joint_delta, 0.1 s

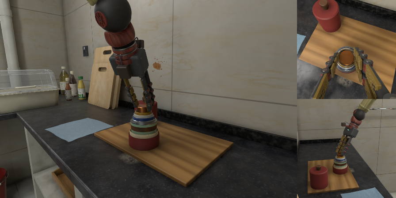R joints 24 7 49 91 70 22 72, 624 -157 161, 50 17 -85, 34 -94 1, 40. Torso joints 259. Camera 222 -541 281, 73 65 -19, 66 -75 -1

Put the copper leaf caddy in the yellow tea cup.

R500499501500501500498514
